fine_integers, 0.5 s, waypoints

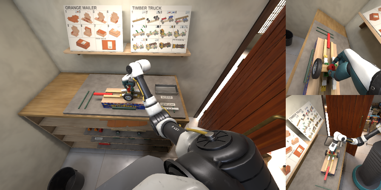R 572 -255 189, 0 -1 -100, 85 52 -1, 9, tips 15 30 124, 15 64 125, 7 44 65, -10 40 58, -21 40 53. Base. Head -33 46. Camera 60 -48 689, 59 -37 -72, -54 -84 0
57167,-25497,18925,15327,27396,-186,883,1543,3000,12435,1510,6390,12506,657,4376,6500,-1008,4011,5773,-2103,3967,5261,0,0,0,-5673,8004

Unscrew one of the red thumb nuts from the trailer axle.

57288,-25451,18951,13859,28217,-47,1612,1588,2486,12445,1505,6832,12514,657,4376,6601,-908,4011,5873,-2103,3967,5361,1,16,-1,-5664,8002
